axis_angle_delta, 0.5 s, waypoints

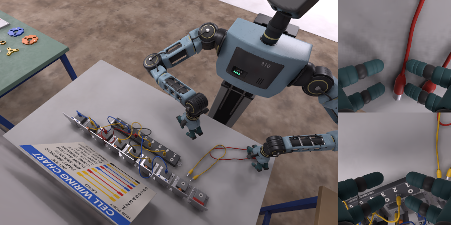R 390 -121 155, 0 0 -100, 43 90 0, 25, tips 19 -21 109, 19 21 109, -19 21 109, -19 -21 109. L 272 245 -3, -1 0 -100, -70 -71 1, 25, tips 19 21 109, 19 -20 109, -19 -21 109, -19 20 108. Base. Camera 806 -30 930, -49 -24 -84, -52 85 6

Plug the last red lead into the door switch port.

right position: 0.0 0.0 0.0; thumb: 0.0 -0.1 0.0; index: 0.0 0.0 0.0; middle: 0.0 0.0 0.0; ring: 0.0 -0.1 0.0
left position: 0.0 0.0 -0.7; rotation: 0.11 -0.99 0.07 0.2; gripper: 0.9; thumb: 0.0 -0.9 0.0; index: 0.0 0.9 0.0; middle: 0.0 0.9 0.0; ring: 0.0 0.0 0.1
base: 0.0 0.0 0.0
